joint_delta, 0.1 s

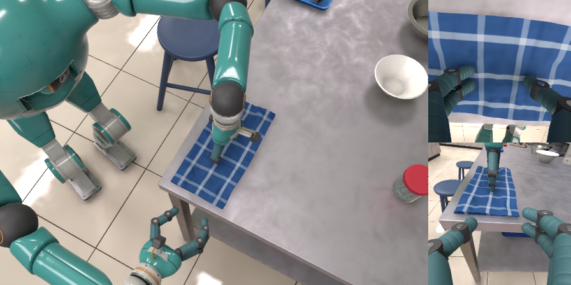R joints 105 30 -26 35 114 -92 -1, 658 18 820, -24 91 -34, 94 31 14, 60, tips 0 -39 145, 12 38 147, -12 38 147. L joints 110 68 -60 94 -89 99 -20, 575 221 779, 1 0 -100, 32 -95 0, 66, tips 0 42 146, 12 -41 147, -12 -41 147. Torso joints 257. Camera 852 -93 1723, -29 29 -91, 70 72 0

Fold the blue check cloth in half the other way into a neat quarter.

R502499500495500499498501t500500500i500500500m500500500 L495499499500496495499499t500499500i500500500m500500500
